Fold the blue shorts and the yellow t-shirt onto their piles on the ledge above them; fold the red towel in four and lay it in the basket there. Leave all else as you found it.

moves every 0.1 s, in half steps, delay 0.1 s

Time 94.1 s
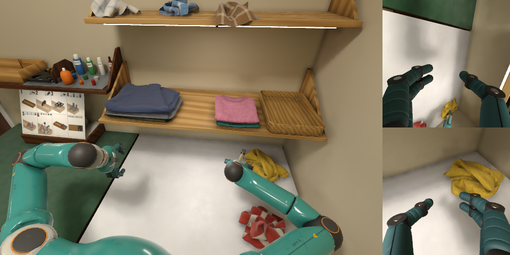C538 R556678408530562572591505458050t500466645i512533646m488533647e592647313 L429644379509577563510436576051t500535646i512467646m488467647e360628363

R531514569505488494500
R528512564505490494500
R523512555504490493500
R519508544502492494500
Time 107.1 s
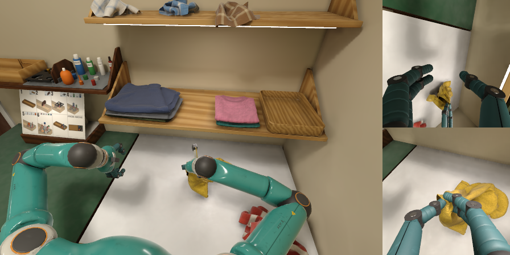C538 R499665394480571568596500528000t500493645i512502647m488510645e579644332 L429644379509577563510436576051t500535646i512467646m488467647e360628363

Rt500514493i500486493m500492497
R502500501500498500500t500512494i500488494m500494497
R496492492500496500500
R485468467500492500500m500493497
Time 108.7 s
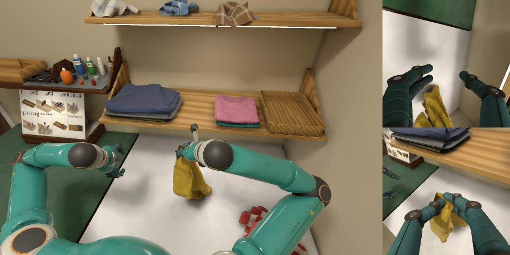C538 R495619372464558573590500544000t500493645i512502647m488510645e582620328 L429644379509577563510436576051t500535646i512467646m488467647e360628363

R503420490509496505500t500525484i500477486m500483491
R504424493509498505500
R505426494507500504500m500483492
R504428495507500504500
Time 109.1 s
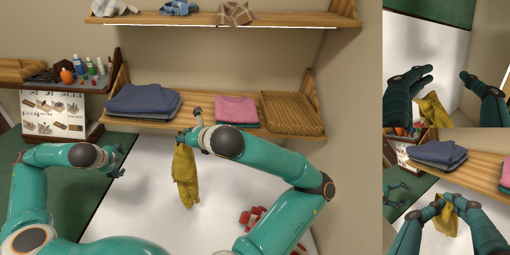C538 R495601370460552576589501546000t500493645i512502647m488509645e581613328 L429644379509577563510436576051t500535646i512467646m488467647e360628363

R502430494507500504500
R502434494507500504500
R504436495506500502500
R503438497506500502500
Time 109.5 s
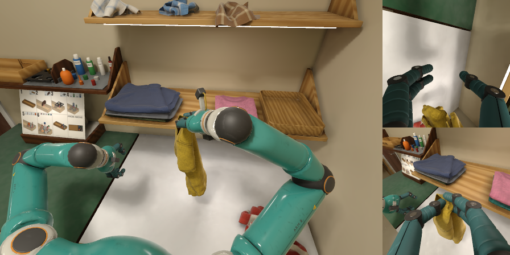C538 R496586368459547578589501546000t500493645i512502647m488509645e578606328 L429644379509577563510436576051t500535646i512467646m488467647e360628363

R503440497507500504500
R503444497507500504500
R503446497506500502500
R503448500506500502500
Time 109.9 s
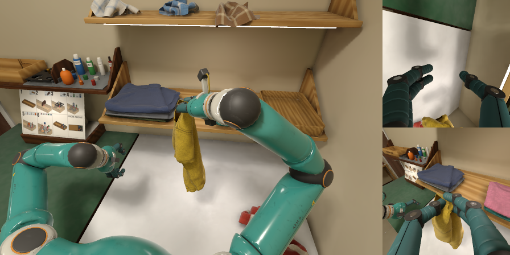C538 R497572367458542580589500546000t500493645i512502647m488509645e574600329 L429644379509577563510436576051t500535646i512467646m488467647e360628363

R503450500
R503454500505500504500
R501462498
R500480500
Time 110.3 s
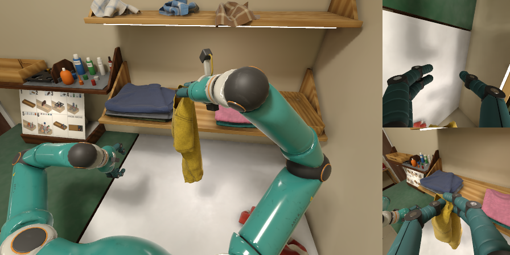C538 R497561367457539582589501546000t500493645i512502647m488509645e571595329 L429644379509577563510436576051t500535646i512467646m488467647e360628363

R500494500
R500500500503502500500
hold
R500500500500500500500
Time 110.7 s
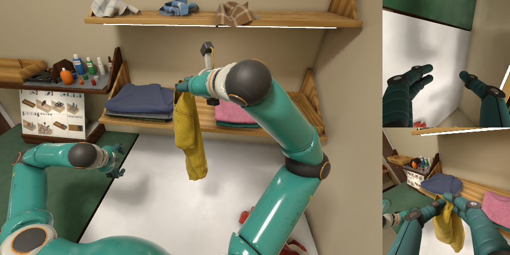C538 R497558367457538582589500546000t500493645i512502647m488509645e570594329 L429644379509577563510436576051t500535646i512467646m488467647e360628363

hold
hold
hold
hold
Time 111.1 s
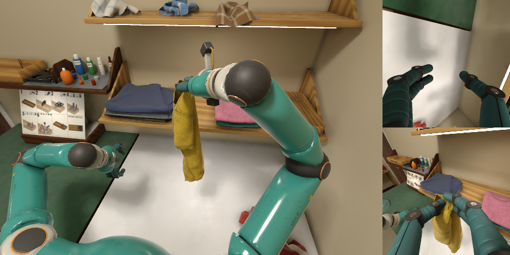C538 R497558367457538582589500546000t500493645i512502647m488509645e570594329 L429644379509577563510436576051t500535646i512467646m488467647e360628363

hold
hold
hold
hold
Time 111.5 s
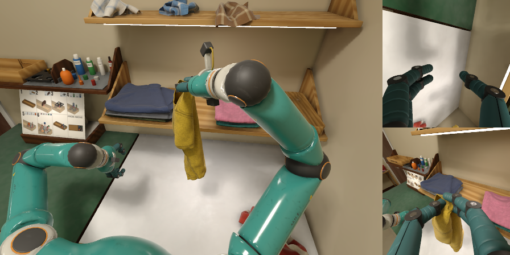C538 R497558367457538582589500546000t500493645i512502647m488509645e570594329 L429644379509577563510436576051t500535646i512467646m488467647e360628363

hold
hold
hold
hold
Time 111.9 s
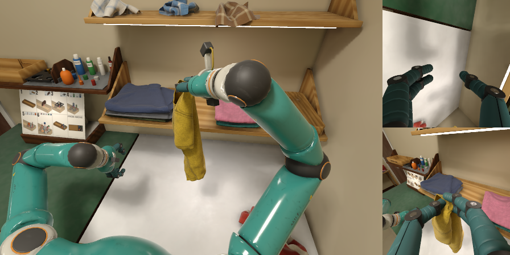C538 R497558367457538582589500546000t500493645i512502647m488509645e570594329 L429644379509577563510436576051t500535646i512467646m488467647e360628363

hold
hold
B492500500
B477499500
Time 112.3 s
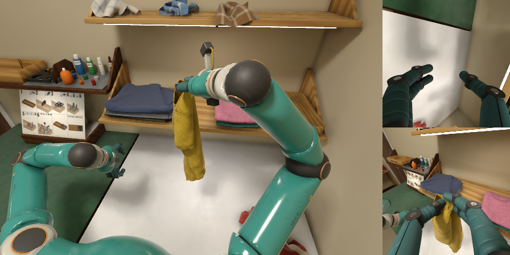C538 R497558367457538582589500546000t500493645i512502647m488509645e570594329 L429644379509577563510436576051t500535646i512467646m488467647e360628363

B461498500
B453498500
B454498500
Rt500521488i500480489m500486494 B464499500
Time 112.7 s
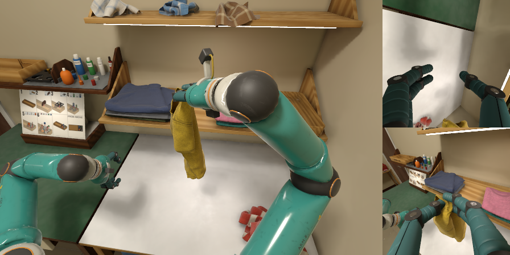C538 R496558353457538582589500546000t500493645i512502647m488509645e569594315 L428644364509577563510436576051t500535646i512467646m488467647e359628349

Rt500516492i500485493m500491497 B480499500
Rt500512494i500488494m500494498
hold
Rt500512494
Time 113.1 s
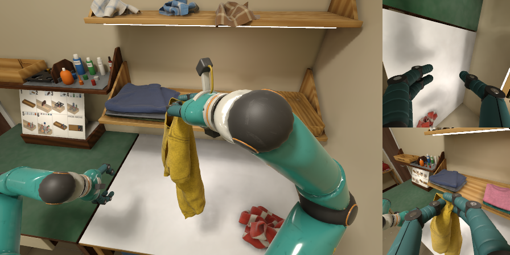C538 R495558341458537582589500546000t500492645i512502647m488509645e568594304 L427644353509577564510436576051t500534646i512467646m488467647e358628338

hold
hold
hold
hold
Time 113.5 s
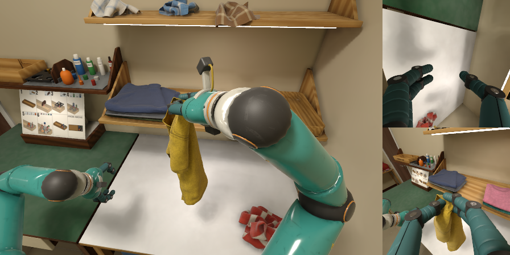C538 R495558343457538582589500546000t500492645i512502647m488510645e568594305 L427644354509577563510436576051t500534646i512467646m488467647e358628339

hold
hold
hold
hold
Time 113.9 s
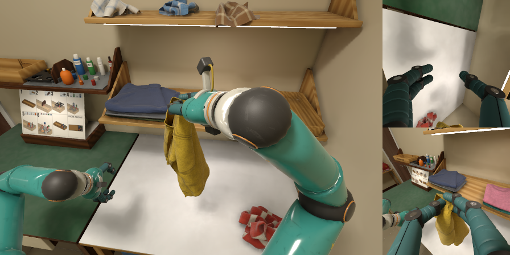C538 R495558343457538582589500546000t500492645i512502647m488510645e568594305 L427644354509577563510436576051t500535646i512467646m488467647e358628339

hold
hold
hold
hold
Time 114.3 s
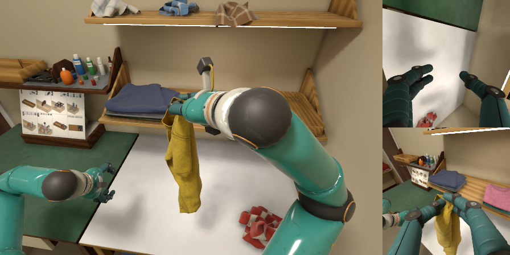C538 R495558343457538582589500546000t500492645i512502647m488510645e568594305 L427644354509577563510436576051t500535646i512467646m488467647e358628339

hold
hold
hold
hold
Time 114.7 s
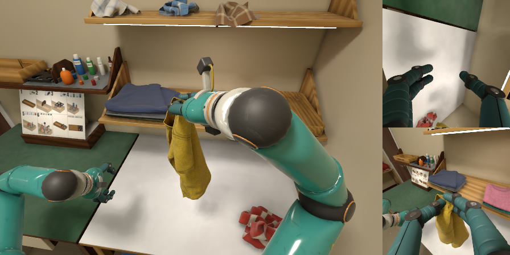C538 R495558343457538582589500546000t500492645i512502647m488510645e568594305 L427644354509577563510436576051t500535646i512467646m488467647e358628339

hold
hold
hold
hold
